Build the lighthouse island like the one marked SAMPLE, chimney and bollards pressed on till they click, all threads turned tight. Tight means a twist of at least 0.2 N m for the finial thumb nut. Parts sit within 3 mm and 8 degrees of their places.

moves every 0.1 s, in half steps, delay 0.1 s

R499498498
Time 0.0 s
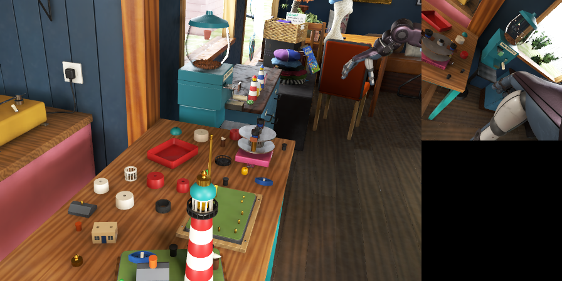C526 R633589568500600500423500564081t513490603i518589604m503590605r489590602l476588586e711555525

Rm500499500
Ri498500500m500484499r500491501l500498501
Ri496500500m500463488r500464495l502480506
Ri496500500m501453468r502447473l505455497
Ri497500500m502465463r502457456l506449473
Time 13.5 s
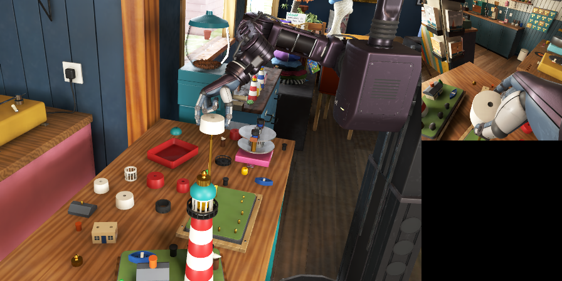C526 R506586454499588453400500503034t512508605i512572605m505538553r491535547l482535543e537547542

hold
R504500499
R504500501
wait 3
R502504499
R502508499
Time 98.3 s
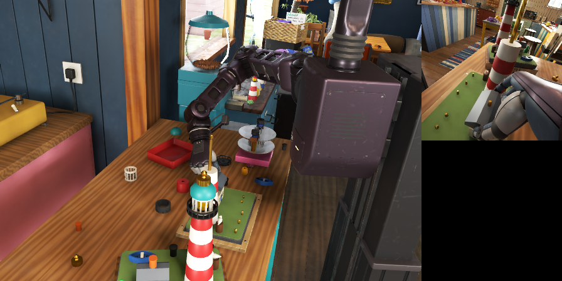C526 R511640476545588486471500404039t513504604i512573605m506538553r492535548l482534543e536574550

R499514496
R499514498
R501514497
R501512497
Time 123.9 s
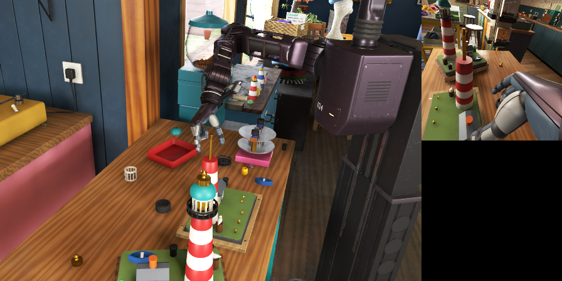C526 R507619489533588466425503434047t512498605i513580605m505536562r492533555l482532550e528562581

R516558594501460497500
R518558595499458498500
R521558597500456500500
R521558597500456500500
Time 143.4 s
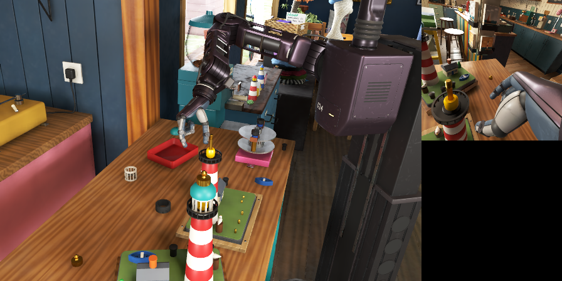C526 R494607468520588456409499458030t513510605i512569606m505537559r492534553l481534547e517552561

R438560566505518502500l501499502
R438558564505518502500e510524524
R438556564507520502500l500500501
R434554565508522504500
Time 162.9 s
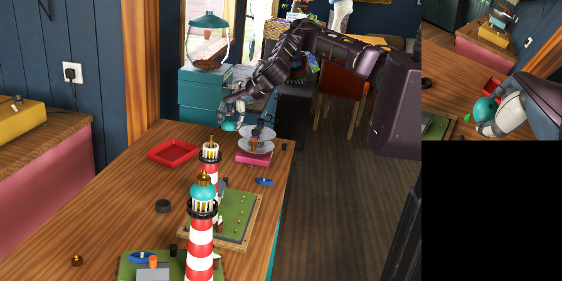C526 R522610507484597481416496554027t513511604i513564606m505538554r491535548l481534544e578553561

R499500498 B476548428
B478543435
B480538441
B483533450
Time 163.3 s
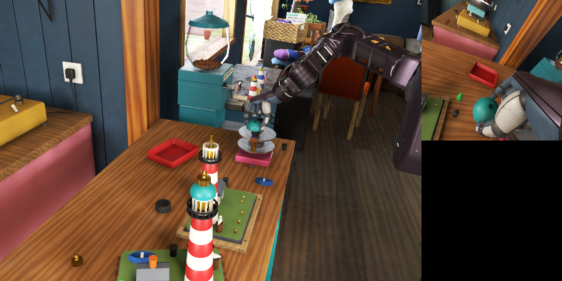C526 R542610507480597486430496572027t513511604i513564606m505538554r491535548l481534544e613553545

B486527459
B490519470
B493512481
B497505492
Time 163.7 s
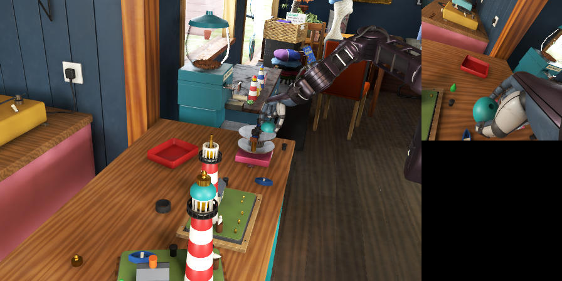C526 R550610506479597488437496578027t513511604i513564606m505538554r491535548l481534544e623553538

hold
hold
hold
hold
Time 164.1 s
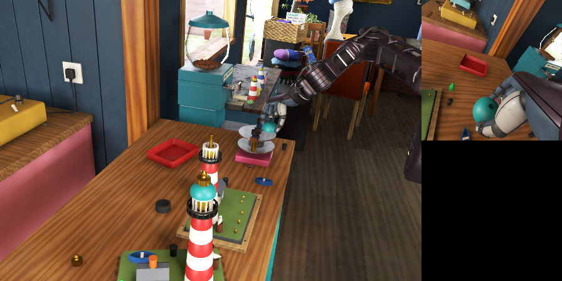C526 R550610507479597488438496578027t513511604i513564606m505538554r491535548l481534544e625553537

hold
hold
hold
R485490482501496502500e482482489
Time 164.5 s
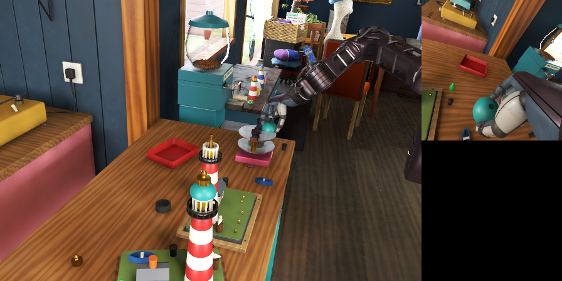C526 R550610507479597488438496578027t513511604i513564606m505538554r491535548l481534544e624553537

R470478462503494501500e461460478
R450462441503490503500e437442458
R436454427505486502500e428430445
R428450419503484503500e426432434
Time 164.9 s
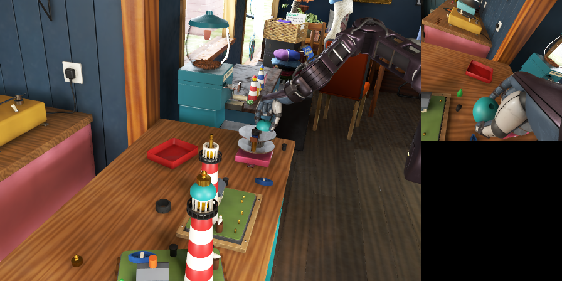C526 R543605499478597488434494575027t513511604i513564606m505538554r491535548l481534544e617546532

R426450416503484503500e428450434
R426452414503484501500t501509499l501500500e433468436
R427454411501484502500t502511499i501490498e438480437
R426458409500484500500t502512499i501488498m500500499r500500499l500501499e439488434
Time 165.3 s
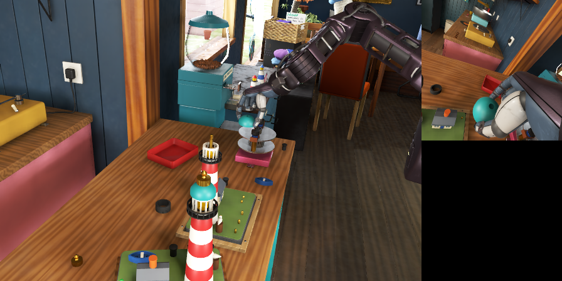C526 R528595482478597488426492567027t513511604i513564606m505538554r491535548l482534544e603535519

R426462409500482500500t501514498i501487497r500501499e440500436
R425468407497482497500t500515498i501485497
R430478408494482496500t500517497i502484497m500500499
R443488420494486494500r500500499
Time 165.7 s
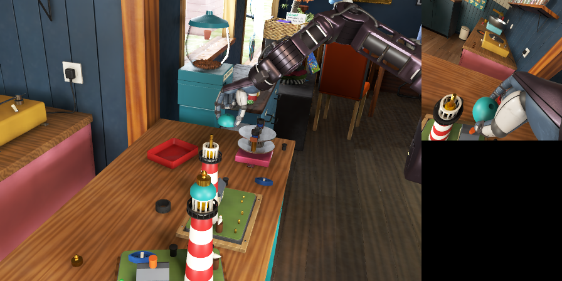C526 R511588462483597483418495557026t513511604i512563605m506538553r491536547l481535543e588536502

R460498440494490494500
R479500465496494495500
R493500486t500511499i501488498
Rt500507499i500492499
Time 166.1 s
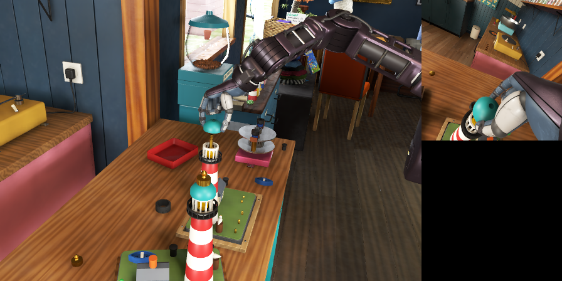C526 R506588453488597480415500552026t513512604i513564605m506538553r491536547l481535543e583538495

Rm500500501r500500501
Ri501492499l501499501
R502500499m500500502
hold
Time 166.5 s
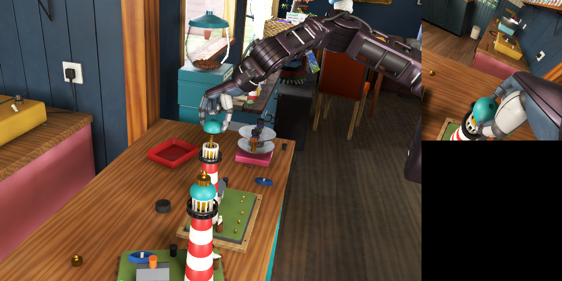C526 R506588454487597480415500553027t513511604i512564605m506538553r491536548l482535543e583538495

R499508503499500496500
R496514506497500492500
R495516504
R498516501
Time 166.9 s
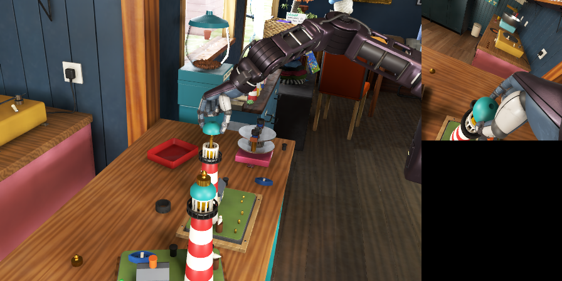C526 R505590455491597479415503553027t513511604i512564606m506538555r491536548l482534544e582540495

R500514500502500499500
R502514499
R503524497e497506497
R503534497t500509500r500499501e496512499
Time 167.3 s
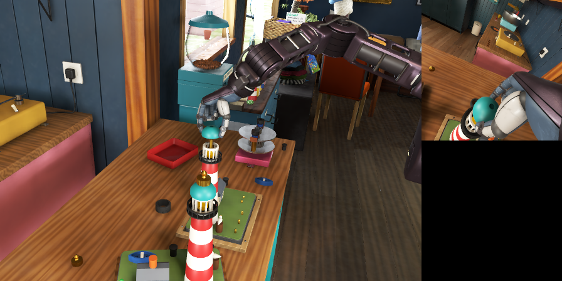C526 R505594455491597479415503553027t513511604i512563605m506538555r491536548l482534544e582542495

R499534498e496514499
R500526500
hold
R502504499i501493499
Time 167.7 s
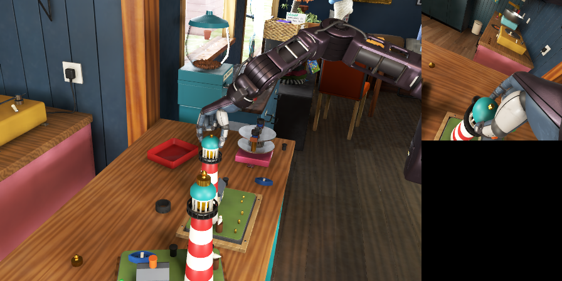C526 R505599455491597479415503553027t513510605i513563605m506538555r492535549l482534544e581544495

Ri501492499
Rt500511498i501490498m500500499r500501499
Rt500513498i501489498l500501499
Rt500507499i501495499
Rt500500501i500501500m500500501r500499501l500499500
Rt500498500i500502500m500500501r500499501l500499501e499508503
R501500497t500496500i500504500
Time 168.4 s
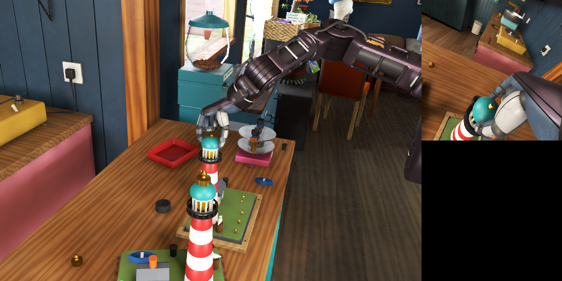C526 R505599455491597479415503553029t513509605i513564605m506538554r492535548l482534544e581544496

R502488499t500493500i500509500m500500502r500500502l500500501e500508506
R505470502t500495500m500499504r500500503l501499503e505498509
R512462515t500499500m500499505r500500503
R522466533i500501500m500500504r500500503
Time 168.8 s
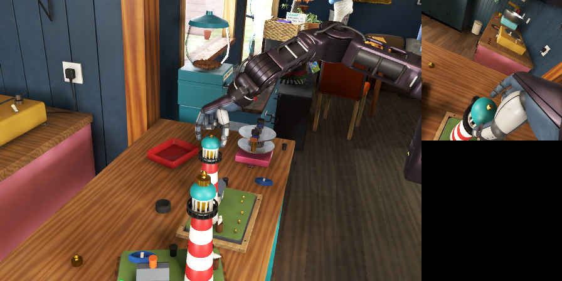C526 R506596456491597479415503553038t513504605i513573605m506537558r492535551l482533546e582544498

R536482555499502503500t499510500i499488500m500500504r500499504l500500504
R550500578498504505500t499511500l500500503
R562514593498504505500t500510500i500490500e567500589
R567520595498504505500t500499500i500498500
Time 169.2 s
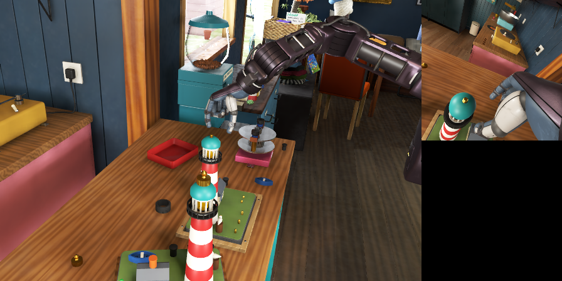C526 R511593466489597479416502554027t513511605i512564606m506537562r492534555l482533549e588543507

R571522594498504505500t500503499i501493499m500500499r500500499
R571524590497504503500i500499500m499500500r499500500
R571522590497506503500t500504500r500500501e593520572
R573522589497506503500t500505499i500497499r501500500e596520562
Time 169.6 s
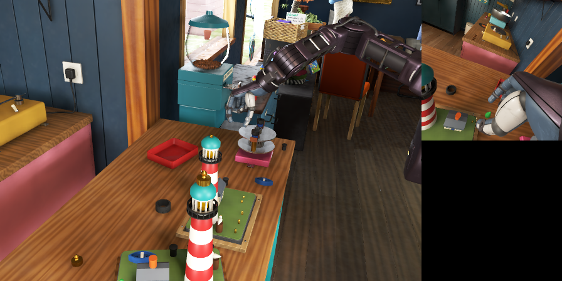C526 R527598488484596477417500556019t513516604i513559605m505537562r491534555l482533550e609547528

R575524588495506504500t500501500i500501500r501500500e604522557
R575524588495506504500e605522546
R574526586497508503500r499500500
R574526586497508503500
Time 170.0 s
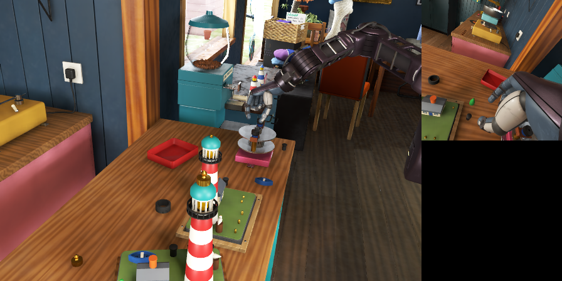C526 R539602504480595474420499560017t513518604i513560605m505537562r492534555l482533550e624550536

R574530586495508504500
R573532587495508504500
R572536585495506504500
R570540586495506504500e592526498
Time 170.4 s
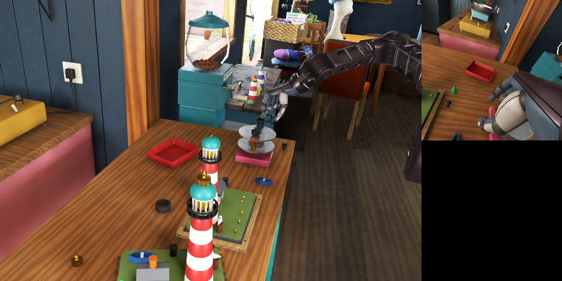C526 R554608522476593473423499564018t513518604i513560605m505537562r491534555l482533550e646557541

R567546585495508504500e582522493
R563550584495508504500e571522490
R560556583495506504500e557522489
R558560582497506503500
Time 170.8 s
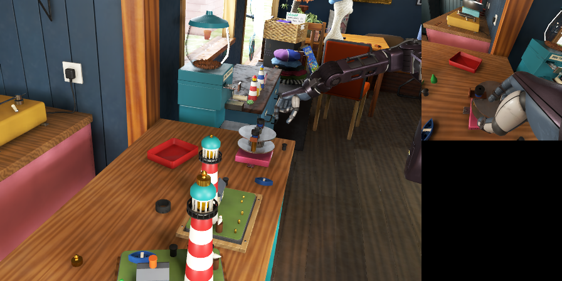C526 R568617539472591470426500567018t513518604i513560605m505537562r491534555l482533550e663562540

R554568583497506503500
R551572580497506503500
R546572577497506503500
R541574577497506503500
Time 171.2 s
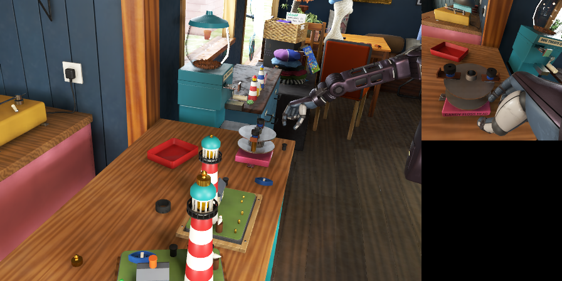C526 R578631556469590468429500570018t513518604i513560605m505537562r491534555l482533550e669566539

R534568569499504503500
R527558554501504502500
R518538534501502502500
R506518513
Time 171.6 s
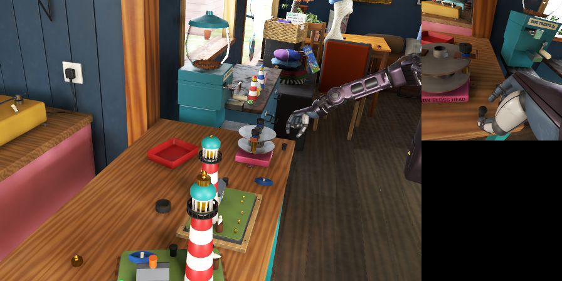C526 R586645571466588468431500573018t513518604i513560605m505537562r491534555l482533550e666573539

R500504500
hold
hold
R487510498
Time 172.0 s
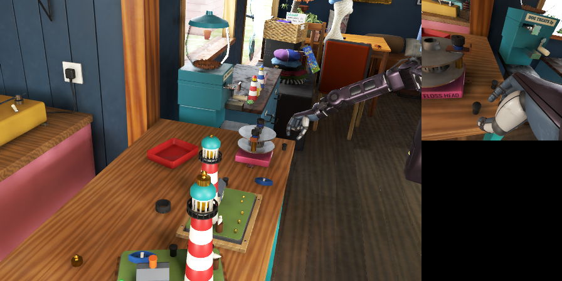C526 R587647572466588468431500573018t513518604i513560605m505537562r491534555l482533550e666574539

R474524498
R469536496
R472538493
R479536488
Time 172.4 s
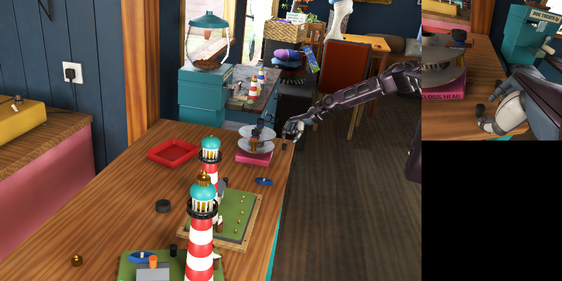C526 R581653572466588468431500573018t513518604i513560605m505537562r491534555l482533550e660579540

R485532486
R492518490
R496506495
hold
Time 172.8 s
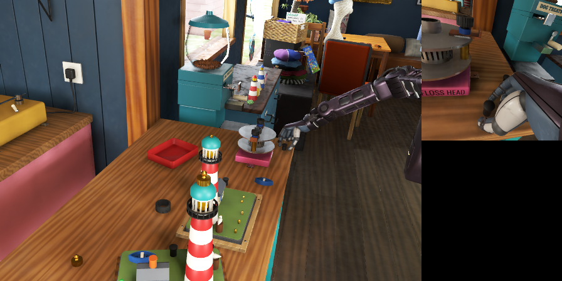C526 R579658571466588468431500573018t513518604i513560605m505537562r491534555l482533550e657582539

Rt500505500i500495500m501500500
hold
Ri500495500
Rt500504500i500495500
Ri500495500
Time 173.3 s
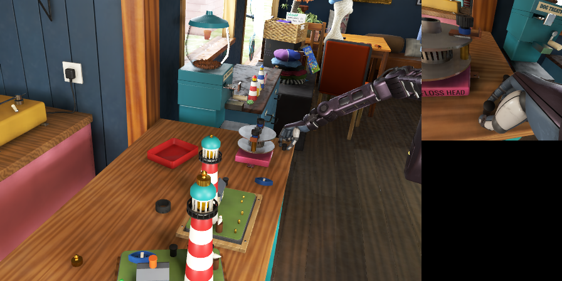C526 R579658571466588468431500573012t513522604i513556605m506537562r491534555l482533550e657582539

Rt500503500i500495500
Rt500503500i501494500
Rt500504500i501494500
Rt500501500i500498499
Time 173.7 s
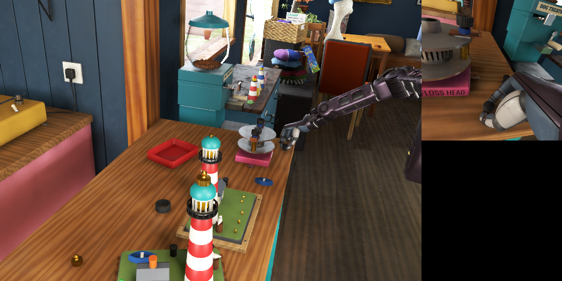C526 R579658571466588468431500573006t513525604i513550606m506537562r491534555l482533550e657582539

Rt501506498i501493497m500500499r500500499l500500499
Rt501512496i502488495m500500497r500500497l500500498
Rt501515495i502486495l501500498
R501494496i502487495m500500497l501501498
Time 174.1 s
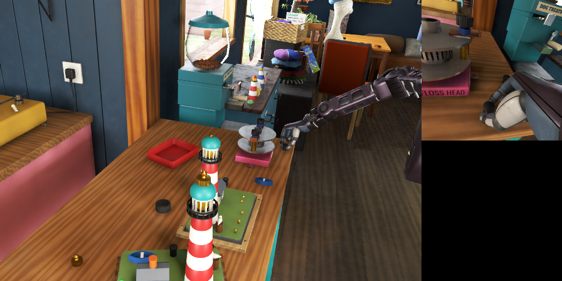C526 R579658571466588468431500573004t513526604i514548605m506537561r491534554l482533549e657582539

R500476494i502486495m500500497r500500498l501501498
R502454489500498500500r500500498
R505432466499492498500m500500497r500500498l500500498e522438507
R510424437496486495500e537428502
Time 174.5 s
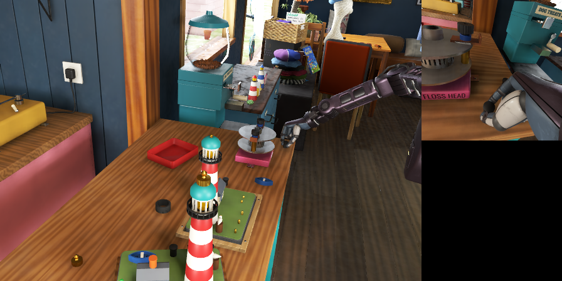C526 R580654570466588468431500572003t513527604i513548605m506537557r492534552l482534546e659578540

R505430411494484494500m500500498r500500498l500500498e542444498
R495442394494482496500t502515495m500500498r500501498e538472493
R480456386497482497500e523492494
R469466386499484496500e508496497
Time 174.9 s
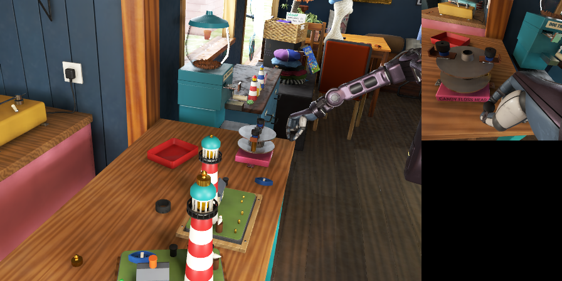C526 R580639552473588462423504564003t513527604i513548605m506537554r492534549l482534544e667567539

R460478385499486496500m500501498r500501499l500501499
R454482385497488499500
R448490387498490501500
R445494390500492500500
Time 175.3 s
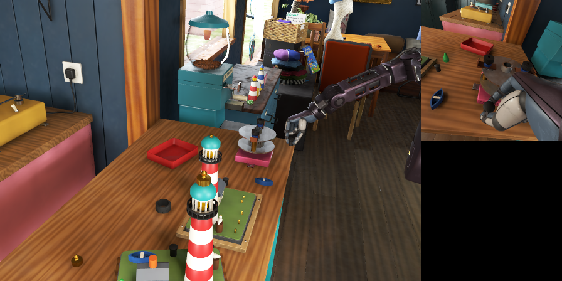C526 R574635533478588459418506557004t513527604i513548605m506538553r492535548l482535543e664567540

R444498393501494502500r500501499
R441500391501494502500
R440502394499494503500e413524499
R439504396501494502500e406528492
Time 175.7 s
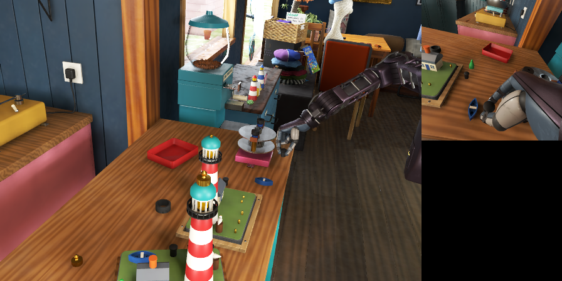C526 R563635511479588458415505553004t513527604i513548605m506538552r492536547l482535543e651572541

R439508396501496504500e402530485
R438510395
R437510397501498504500
R437512397t502509498i502491497
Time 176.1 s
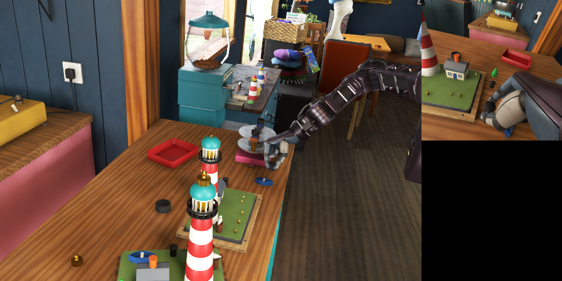C526 R549636488479588458414503550003t513527604i513548605m506538552r492536547l482535543e625580536

R437516397t502505499i501495498m500500501e399538448
R439518398501500504500e402536439
R439518398t501506498m500499502r500500501e409534432
R443520397503502503500t501508498i501492498m500499501e414536424
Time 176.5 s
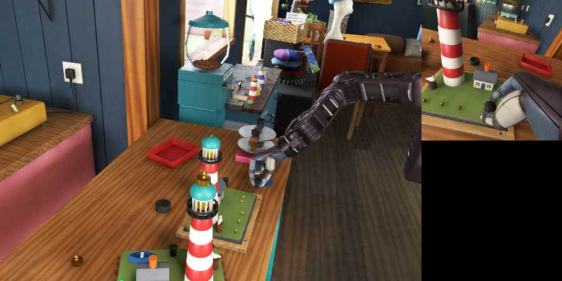C526 R538639470478588458413502550003t514527604i514548605m506538553r492536547l482535543e610586528

R448522398t501509497i502491497e422536417
R454524399501504502500t501510497i502489496m500500499r500500499e433534415
R465520413t501511496i502489495
R476516432501504502500t501513496i501488495
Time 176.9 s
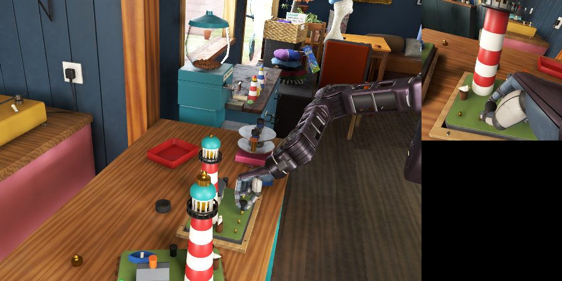C526 R526644448476588460414500551001t514528604i514547605m506537554r492536548l482535543e592594508

R489510462t501510497i501490496
R497504484t500505498i500495498
Rt499501500i500500501
Rt499501500m500500501r500500501
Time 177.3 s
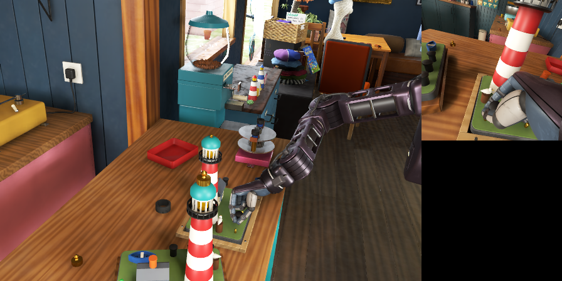C526 R524646441475588460415499553000t514532603i514543603m506537553r492536547l482535543e590596503

Ri500499500l500500501
Rt500502500i500497499
Rt500503500
R504500501
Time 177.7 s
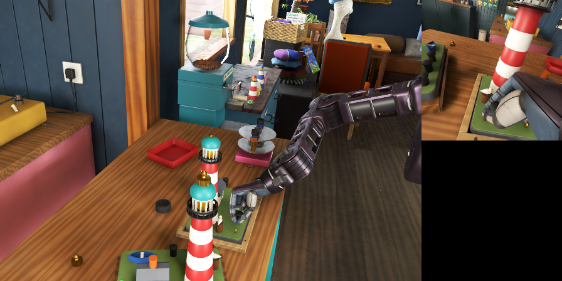C526 R524646441475588460415499553000t513532603i514543604m506537554r492536548l482535544e590596503

hold
Rt501504499
Rm499500501
hold
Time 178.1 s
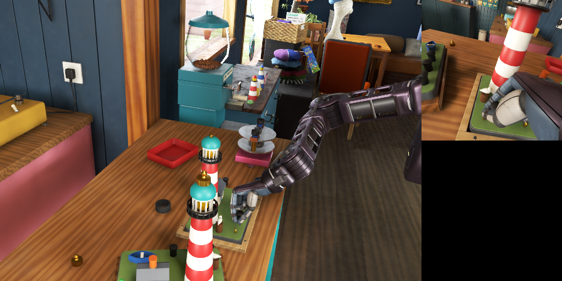C526 R524646441475588460415499553000t513532604i514543604m506537554r492536548l482535544e590596504

hold
R506488511500502500500
R512478528499506498500
R518478557499514498500e523482543
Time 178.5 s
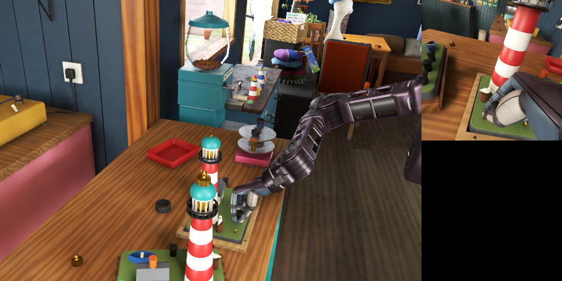C526 R525645443475588460415500553000t513532604i514543604m505537555r492536548l482535544e591595506

R519486586500520500500e535482553
R518494606501526502500e548490558
R513500612503528501500e550494553
R509504611503530501500e547496545
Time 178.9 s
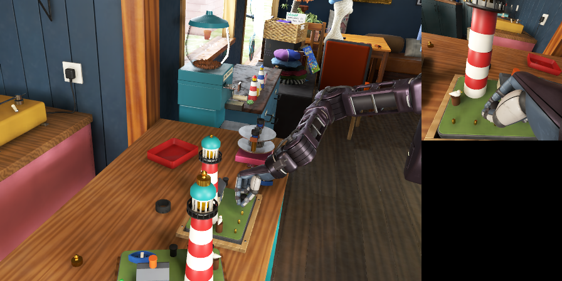C526 R528642461469588464424500565000t513532604i514543604m505537555r492536548l482535544e599593517

R503506611503530501500e544494540
R496506611503530503500e539494533
R492506611503530503500e533492527
R488508612503532501500
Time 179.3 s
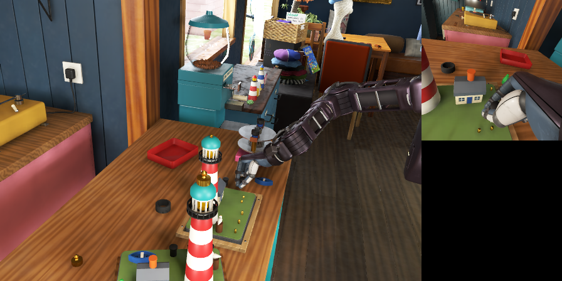C526 R528644484461588473439498579000t513532604i514543604m505537555r492536548l482535544e607591524

R485512609503532501500
R480516607503532501500
R473522605503532501500e497502497
R465530601500532500500t501505498i500496499
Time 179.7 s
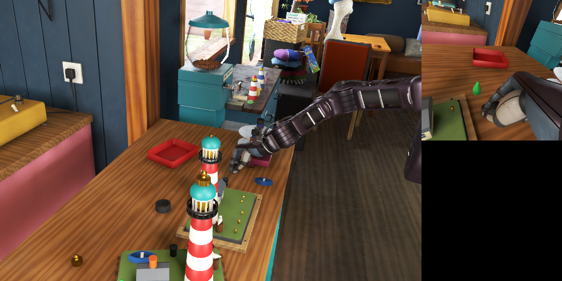C526 R525646504456588482455497589000t513532604i514543604m505537555r492536548l482535544e610592526

R457534591497528499500t502507498i501495499m500500499
R459536565497522499500t501508497i501493497l501500499
R466534543497516499500t501509497i501491497m500500498r499500499
R481522517497508499500t501510496i502490496l500500499
